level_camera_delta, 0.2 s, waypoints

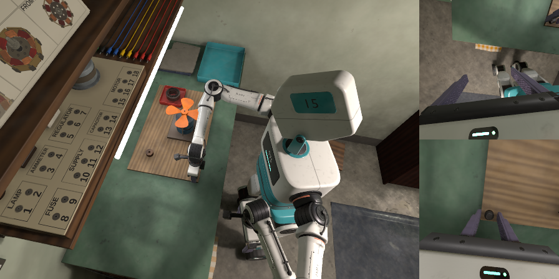R 0 1236 564, 0 100 0, 18 0 98, 47. L 191 1023 240, 0 100 0, -9 0 100, 128. Base. Camera 2103, 5 84 54, 100 -6 0

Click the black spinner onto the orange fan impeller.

R500500500500500500460 L500500500 B500500500
